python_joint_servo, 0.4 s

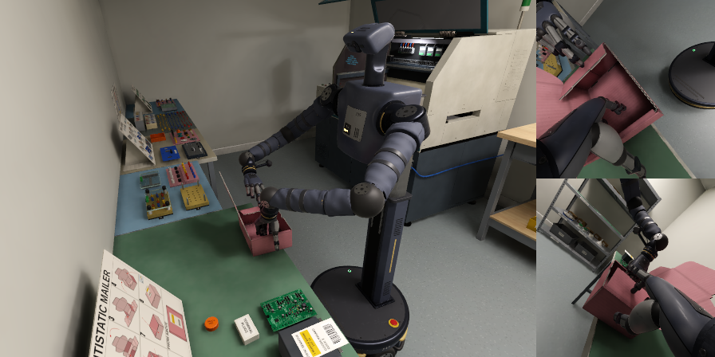R joints 31 43 -46 90 109 -55 -79, 486 -112 939, 10 41 -90, 1 91 42, 75, tips 21 33 125, 42 142 97, 4 105 125, -10 40 67, -21 39 60. L joints 64 32 -86 84 80 -62 -43, 507 108 895, 4 31 -95, 4 95 31, 96, tips 15 12 123, 23 -105 125, 6 -105 125, -10 -40 67, -22 -39 60. Torso joints 814. Base. Camera 790 947 1613, -28 -85 -45, -94 34 -5
right.servo_j([0.542, 0.746, -0.808, 1.566, 1.903, -0.964, -1.384])
right.gripper.move(0.075)
right.move_thumb(0.021, 0.033, 0.125)
right.move_index(0.042, 0.142, 0.097)
right.move_middle(0.004, 0.105, 0.125)
right.move_ring(-0.010, 0.040, 0.067)
right.move_little(-0.021, 0.039, 0.060)
left.servo_j([1.109, 0.550, -1.509, 1.475, 1.399, -1.090, -0.746])
left.gripper.move(0.096)
left.move_thumb(0.015, 0.012, 0.123)
left.move_index(0.023, -0.105, 0.125)
left.move_middle(0.006, -0.105, 0.125)
left.move_ring(-0.010, -0.040, 0.067)
left.move_little(-0.022, -0.039, 0.060)
torso.move(0.814)
base.move(0.000, 0.000, 0.000)

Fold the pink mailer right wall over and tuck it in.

right.servo_j([0.586, 0.711, -0.904, 1.601, 1.694, -0.875, -1.248])
right.gripper.move(0.078)
right.move_index(0.042, 0.144, 0.093)
right.move_middle(0.004, 0.110, 0.125)
right.move_ring(-0.010, 0.041, 0.066)
left.servo_j([1.106, 0.522, -1.530, 1.443, 1.383, -1.101, -0.738])
left.gripper.move(0.095)
left.move_thumb(0.015, 0.013, 0.123)
left.move_index(0.024, -0.107, 0.124)
left.move_middle(0.004, -0.129, 0.118)
left.move_ring(-0.010, -0.040, 0.066)
left.move_little(-0.021, -0.039, 0.060)
torso.move(0.813)
